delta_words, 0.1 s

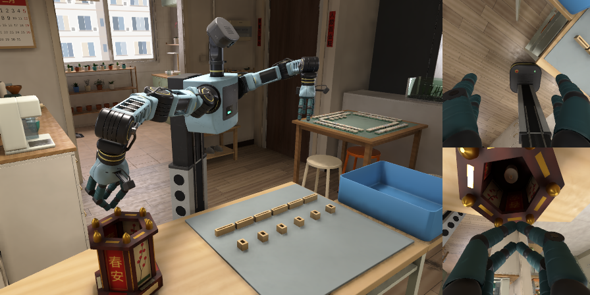R -294 379 733, -28 93 24, -67 -1 -74, 0, tips 19 -6 130, 19 7 131, -19 6 131, -19 -6 131. L 378 329 1442, 0 100 0, -37 0 -93, 112, tips 19 66 131, 19 -66 131, -19 -66 131, -19 66 131. Base. Camera 620, 0 32 95, 100 1 0

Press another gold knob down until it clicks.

R right 10 down 2 away 6 cw 11t500502499i500497498m500496498r500504498 L right 0 tipaway 0 B500500500
